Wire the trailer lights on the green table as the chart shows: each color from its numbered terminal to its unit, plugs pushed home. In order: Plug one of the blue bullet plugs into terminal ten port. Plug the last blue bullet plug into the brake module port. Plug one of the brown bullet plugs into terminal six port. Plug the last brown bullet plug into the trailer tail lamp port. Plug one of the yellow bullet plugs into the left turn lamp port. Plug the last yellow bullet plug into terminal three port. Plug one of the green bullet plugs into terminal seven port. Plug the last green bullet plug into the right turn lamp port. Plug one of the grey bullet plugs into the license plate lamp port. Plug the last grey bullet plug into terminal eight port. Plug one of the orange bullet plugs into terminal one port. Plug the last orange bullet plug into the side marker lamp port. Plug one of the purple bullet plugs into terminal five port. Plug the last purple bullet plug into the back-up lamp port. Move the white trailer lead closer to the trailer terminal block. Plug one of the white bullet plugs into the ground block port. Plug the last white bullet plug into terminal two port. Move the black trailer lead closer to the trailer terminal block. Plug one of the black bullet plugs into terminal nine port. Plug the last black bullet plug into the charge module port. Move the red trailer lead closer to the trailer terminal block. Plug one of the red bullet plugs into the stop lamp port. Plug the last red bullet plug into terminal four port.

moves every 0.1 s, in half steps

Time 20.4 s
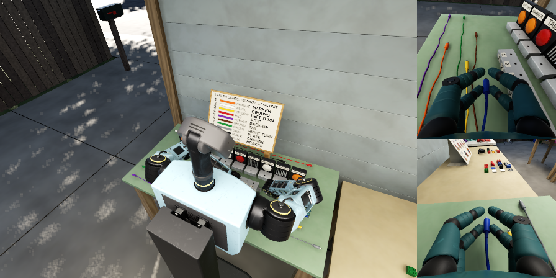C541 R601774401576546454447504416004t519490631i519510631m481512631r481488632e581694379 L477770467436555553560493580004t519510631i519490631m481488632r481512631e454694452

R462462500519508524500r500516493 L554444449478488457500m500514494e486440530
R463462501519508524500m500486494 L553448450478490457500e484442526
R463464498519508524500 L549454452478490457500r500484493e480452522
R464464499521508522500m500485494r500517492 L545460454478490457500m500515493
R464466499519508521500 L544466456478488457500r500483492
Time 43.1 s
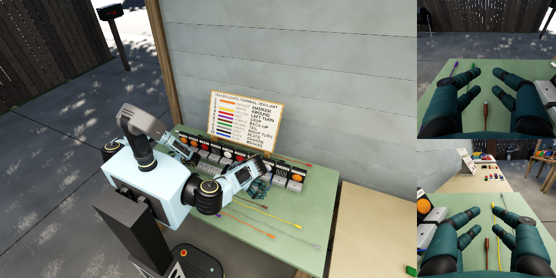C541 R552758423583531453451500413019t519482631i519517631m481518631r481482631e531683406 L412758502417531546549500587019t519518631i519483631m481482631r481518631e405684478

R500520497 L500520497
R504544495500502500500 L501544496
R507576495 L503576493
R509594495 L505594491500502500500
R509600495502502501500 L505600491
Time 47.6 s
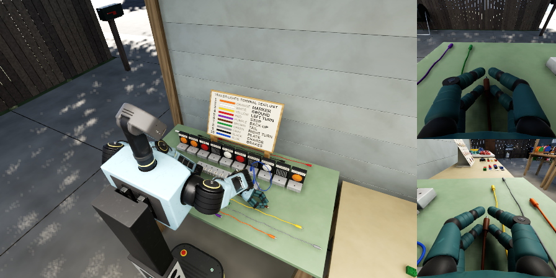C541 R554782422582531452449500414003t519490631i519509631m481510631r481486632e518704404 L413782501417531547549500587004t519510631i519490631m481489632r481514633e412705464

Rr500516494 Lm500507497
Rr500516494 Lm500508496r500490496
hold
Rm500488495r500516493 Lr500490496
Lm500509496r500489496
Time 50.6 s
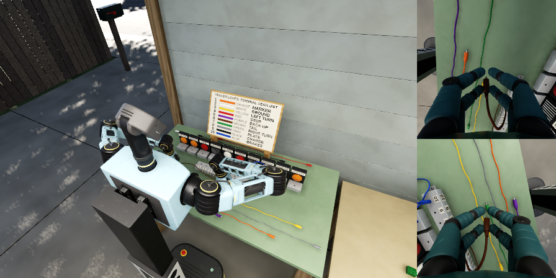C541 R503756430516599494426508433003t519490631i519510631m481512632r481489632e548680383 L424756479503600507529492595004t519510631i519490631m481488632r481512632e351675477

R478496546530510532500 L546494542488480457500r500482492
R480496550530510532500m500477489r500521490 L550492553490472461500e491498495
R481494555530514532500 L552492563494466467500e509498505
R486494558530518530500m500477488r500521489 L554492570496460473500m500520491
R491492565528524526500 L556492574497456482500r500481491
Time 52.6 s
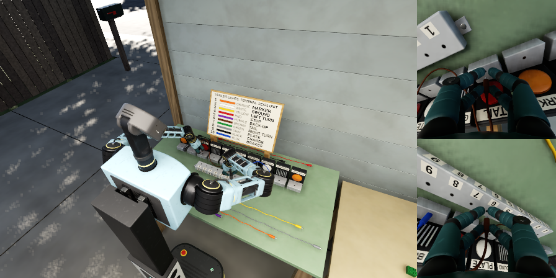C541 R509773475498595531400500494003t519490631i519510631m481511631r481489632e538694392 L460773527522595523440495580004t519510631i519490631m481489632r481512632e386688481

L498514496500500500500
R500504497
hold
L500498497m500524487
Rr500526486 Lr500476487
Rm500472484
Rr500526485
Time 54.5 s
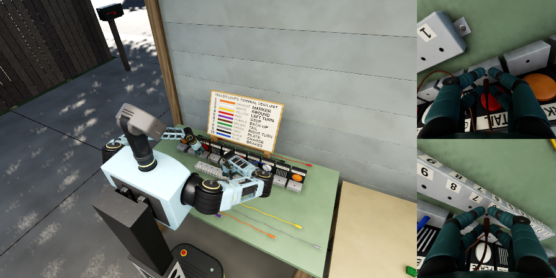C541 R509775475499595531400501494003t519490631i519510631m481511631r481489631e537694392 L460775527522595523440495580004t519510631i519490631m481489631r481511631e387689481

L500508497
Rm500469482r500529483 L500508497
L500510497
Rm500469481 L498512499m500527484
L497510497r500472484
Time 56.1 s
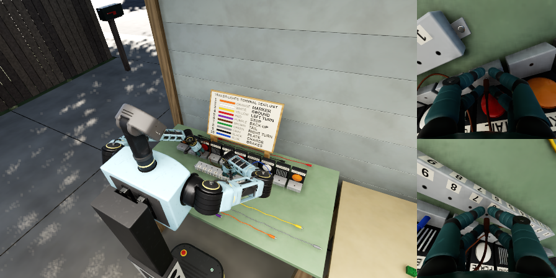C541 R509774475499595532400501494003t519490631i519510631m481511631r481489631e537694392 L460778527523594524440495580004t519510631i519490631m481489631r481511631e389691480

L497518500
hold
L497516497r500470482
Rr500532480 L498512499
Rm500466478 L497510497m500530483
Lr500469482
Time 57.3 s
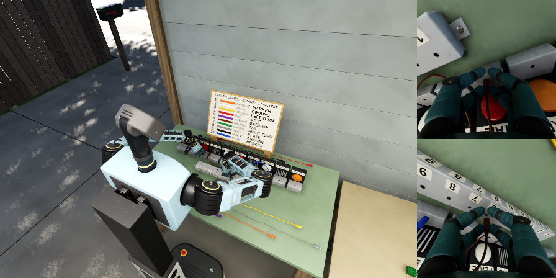C541 R508775475499595532400501494003t519490631i519510631m481511631r481489631e537695392 L460779527523594524440495580004t519510631i519490631m481489631r481511631e389692479

R499506502
R500508500
R500510500
R500510500
R500512500
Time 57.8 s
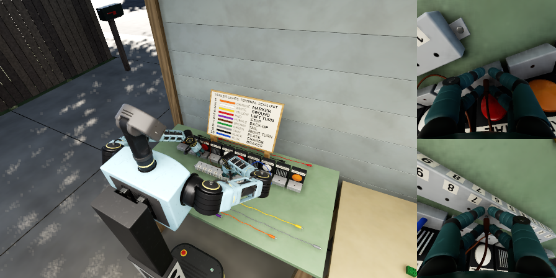C541 R508777475499595532400501494003t519490631i519510631m481511631r481489631e536695393 L460779527523594524440495580004t519510631i519490631m481489631r481511631e389692479

R498512499m500464476r500534478 Lr500467481
Lm500532481r500467480
R500508500
hold
hold
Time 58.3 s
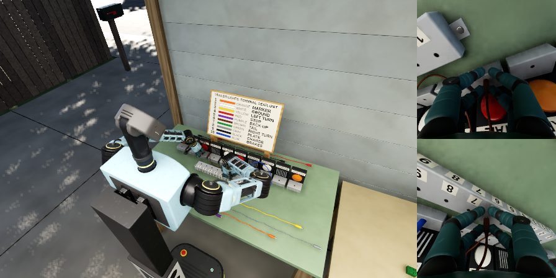C541 R508777475499595532400501494003t519490631i519510631m481511631r481489631e536696393 L460779527523594524440495580004t519510631i519490631m481489631r481511631e389692479

hold
R500508500493500499500r500535477 Lr500466480
R501508498487500500500e488494521
R500510497484500500500 Lr500466479
R500512497484500500500 Lm500533481
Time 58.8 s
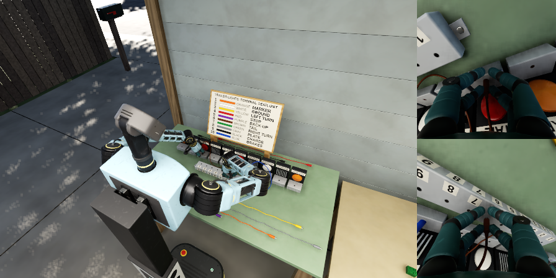C541 R508777475499596527400501494003t519490631i519510631m481511631r481489631e535695394 L460779527523594524440495580004t519510631i519490631m481489631r481511631e389692479

R500516497
hold
R500518497 Lm500533480r500465479
R500518497496500499500r500535477
hold
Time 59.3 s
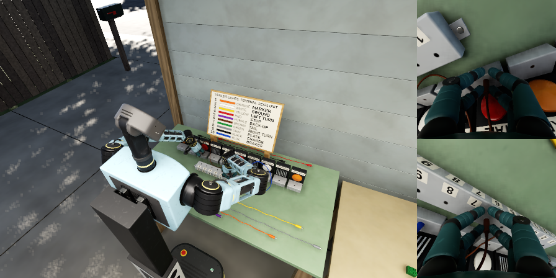C541 R508779475499597525400501494003t519490631i519510631m481511631r481489631e534695396 L460779527523594524440495580004t519510631i519490631m481489631r481511631e389692479

hold
hold
R500504497t500505500i500495500m500488495r500511495 L498502499t500494500i500504501m500511496r500488496
R500498497m500496499r500504499 L498496499i500504501m500504499r500496499
R500496497t500505500m500498499r500502499 L497494500i500505500m500502499r500498499
Rt500500499i500500499m500496499r500504499 Lt500500499i500501499m500504498r500495498
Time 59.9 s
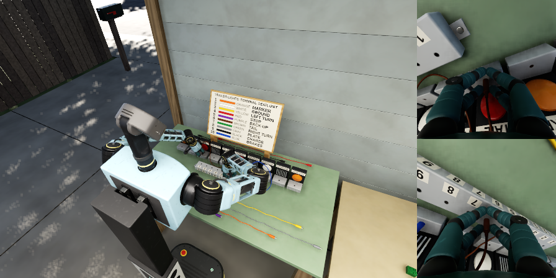C541 R508778475499597524400501494000t519494632i519507632m481513632r481487632e534695396 L460779527523595523440495580000t519506632i519492632m481487632r481512632e389691480

Rt500497499i500503499m500498499r500502499 L498496499t500503499i500498498m500502498r500498498
Rt500492499i500507499m500502499r500498499 Lt500508499i500493499m500499499r500502499
R500498497t500490500i500509500m500504499r500496499 Lt500510500i500491500m500496499r500505499
Ri500508500m500505499r500496499 Li500492500
Lt500505500m500497500r500504500
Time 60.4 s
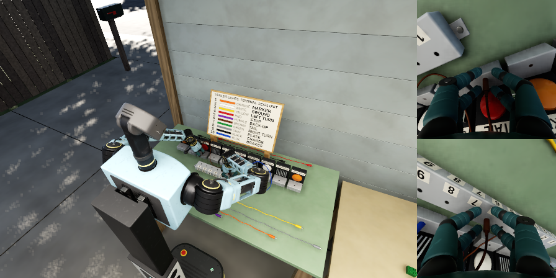C541 R509778475499597523400501494016t519484631i519516631m481517631r481484631e534695396 L460778527522595523440495580016t519516631i519484631m481484631r481516631e389691480

Rm500502500r500498500
hold
R500496497 L498496496
R499474492 L495474493
R500446484 L489444491
R500412477 L481408485
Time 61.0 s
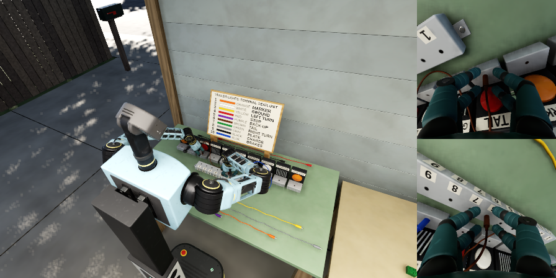C541 R509773474499597523400501494018t519483631i519517631m481518631r481483631e536693395 L459773527522595523440495580019t519518631i519483631m481483631r481518631e386689481

R503390471498500499500 L476386478500502503500
R513386459491496495500 L468386466498506512500
R524400448482490490500 L461402456498512522500
R540428438473484486500 L458428448495516532500e484452510
R549450434468482482500e518458494 L457452442494520539500
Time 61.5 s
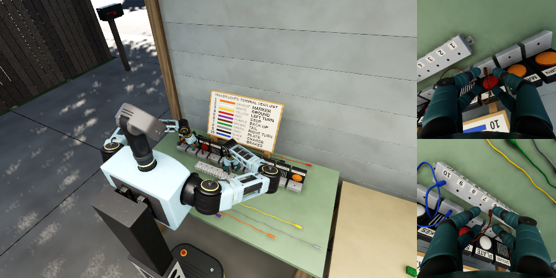C541 R513753464504599515401506488018t519483631i519517631m481518631r481483631e543684389 L452754519513597522446489583019t519518631i519483631m481483631r481518631e376678484

R553470432464480478500 L460470439493522543500
R553478432462478477500 L460480439495522545500
R554484433462478477500 L461484437495522545500
R554486433462478477500 L459488436496522546500
R553490435462478477500 L461490437496524546500
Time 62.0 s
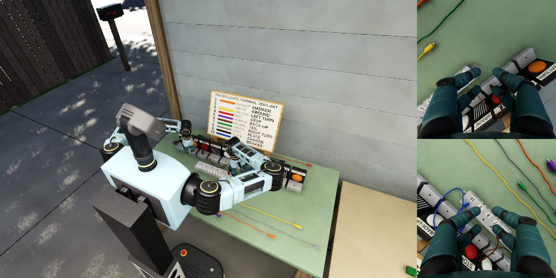C541 R524749451519598492406515470018t519483631i519517631m481518631r481483631e546678388 L443750507487597519465477591019t519518631i519483631m481483631r481518631e378673485

R551492434462478477500 L462492438495524547500
R550494435462478477500 L464494440493522546500
R552494436463478475500 L464494440493522546500
R552496436463478475500 L464494440495522545500
R552496436463478475500 L462496438495522545500
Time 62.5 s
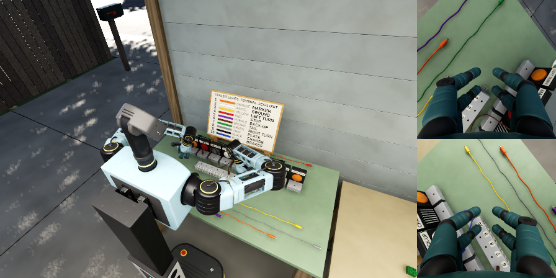C541 R535748437536589472415520452018t519483631i519517631m481518631r481483631e547676387 L435748495460590520488473596019t519518631i519483631m481483631r481518631e384672485

R549496437462478477500 L464496437495522545500
R549496437462478477500e499492504 L464498437496522546500e555494496
R548498438462480477500e498482509 L466498437496524546500e562486494
R549500437463480475500e497480510 L465498438496524546500e568478493
R549500437463478475500 L467498439495522545500e570486487
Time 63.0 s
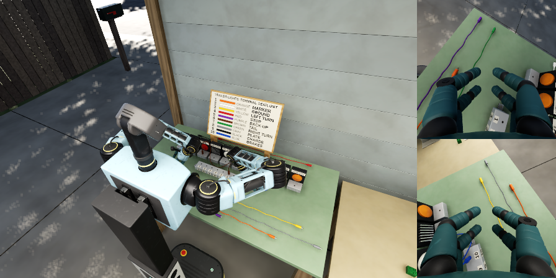C541 R546748424555572458426518435018t519483631i519517631m481518631r481483631e547673387 L428748483439574527512475596019t519518631i519483631m481483631r481518631e395671484

R547500435463478475500 L465500438495522545500e574490482
R546500434463478475500 L465500438495522545500e577494478
R544502433463478475500 L465502438495522545500e571504476
R541506430462478477500 L467504439495522545500e572510471
R541508428462478477500 L468506441496522543500e575514465
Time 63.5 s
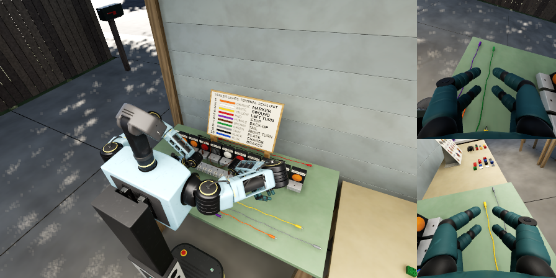C541 R556748411572550452440510420018t519483631i519517631m481518631r481483631e548673386 L421748471424553536534486593019t519518631i519483631m481482631r481518631e409670480

R536514421464478478500 L468510441496522543500e577520459
R530522416466480478500 L469514444496522543500e572528456
R508536414475486483500 L476528457497518539500e563542454
R487546417483492489500 L484542472497514529500
R473548432 L495552493499508517500
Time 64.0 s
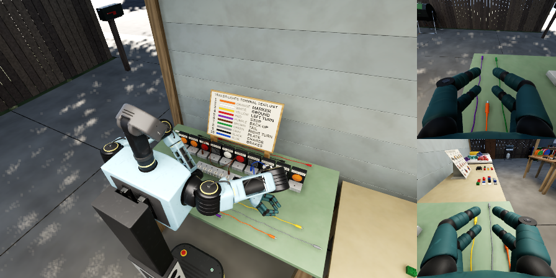C541 R559754394583531453451501413018t519483631i519517631m481518631r481483631e548678384 L416752462417532546548499588019t519518631i519483631m481482631r481518631e423676471

R472540449 L501552506
R481524469500500500500 L502536510499502502500
hold
R495502493
hold
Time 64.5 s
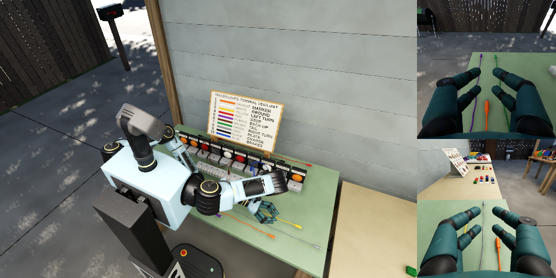C541 R557758389583531453451500413018t519483631i519517631m481518631r481483631e547682383 L417758463417531547549500587019t519518631i519483631m481482631r481518631e425682468

hold
L497500500
hold
R497498500
R496498502 L496502502
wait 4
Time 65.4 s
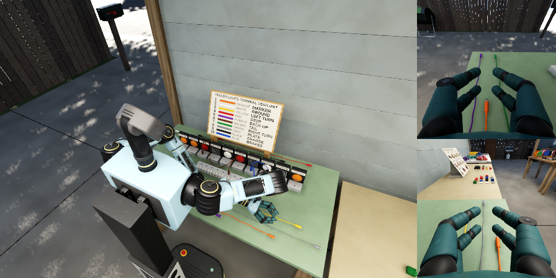C541 R556758389583531453451500413018t519483631i519517631m481518631r481483631e547682383 L416758464417531547549500587019t519518631i519483631m481482631r481518631e424682468

B503497500
B511489500
B522478500
B532467501
B538460501
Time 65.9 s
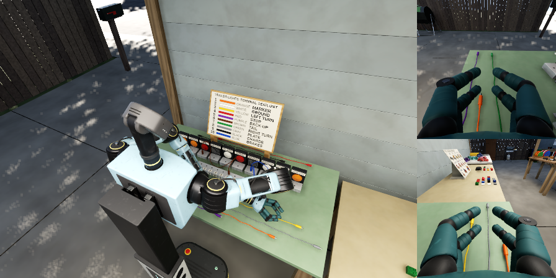C541 R566757392583531453451500413018t519483631i519517631m481518631r481483631e558682386 L425758467417532547549500587019t519518631i519483631m481482631r481518631e435682471

B540458501
B538461500
B532467500
B522477500
B511489500
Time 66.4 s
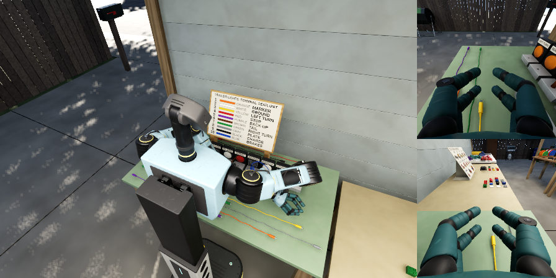C541 R592759399583532453451500413018t519483631i519517631m481518631r481483631e582682392 L452758473417531547549500587019t519518631i519483631m481482631r481518631e459682477

hold
hold
hold
hold
hold
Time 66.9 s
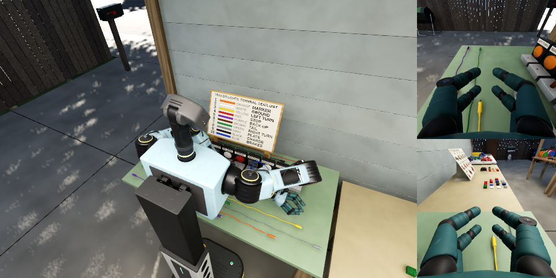C541 R592758398583531453451500413018t519483631i519517631m481518631r481483631e583682392 L451758473417531547549500587019t519518631i519483631m481482631r481518631e460682478

R502522494 L498522496
R497544485 L492544491500498500500
R497574475 L487574484
R498592470 L490592481500496500500
R501602470 L492600481e493588455
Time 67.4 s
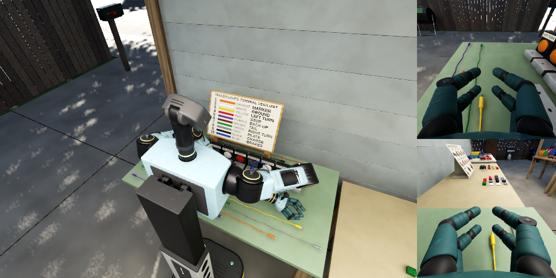C541 R592768396583530453451500413018t519483631i519517631m481518631r481483631e580689394 L451768471416530545548500588019t519518631i519483631m481482631r481518631e461690474

R500596474 L493596484e478592457
R498580483 L493578489e473580463
R496562492 L492562494e480560468
R495542496 L494542498e486538476
R497528497 L496528499e491526482
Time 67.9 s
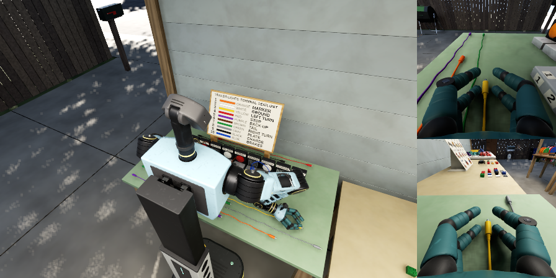C541 R593785392583530453451500413018t519483631i519517631m481518631r481483631e573700395 L450784469416530544547500588019t519518631i519483631m481482631r481518631e457705466

R498514499 L498516499e492514491
hold
Rt500505500i500496500m500496500r500504500 Lt500496500i500504500m500505500r500495500
Rm500496500 Lr500495500
Rt500505500i500496500 Lt500496500i500504500m500505500
